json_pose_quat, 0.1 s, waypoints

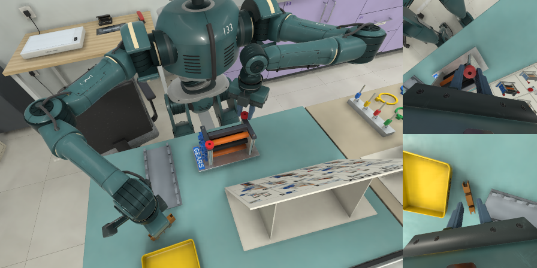R 506 -306 67, 0 -1 -100, -90 -44 0, 31. L 286 62 149, 0 0 -100, 77 64 0, 27. Base. Camera 690 -193 661, -59 14 -80, 32 95 -7
{"right": {"position": [0.506, -0.306, 0.067], "rotation": [0.003, 0.848, -0.530, 0.002], "gripper": 0.031}, "left": {"position": [0.286, 0.062, 0.149], "rotation": [0.001, -0.425, -0.905, 0.001], "gripper": 0.027}, "base": [0.000, 0.000, 0.000]}

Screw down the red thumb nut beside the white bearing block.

{"left": {"position": [0.287, 0.063, 0.149], "rotation": [0.001, -0.557, -0.830, 0.000], "gripper": 0.034}}
